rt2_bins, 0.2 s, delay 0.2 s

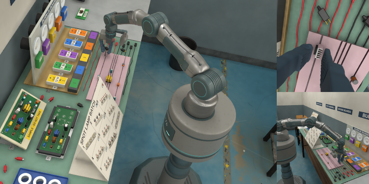R 372 -649 54, 0 0 -100, -94 35 0, 23. Base. Camera 771 1005 1523, -25 -64 -73, -96 22 15

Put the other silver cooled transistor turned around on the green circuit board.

0 129 128 122 128 128 128 190 128 128 128
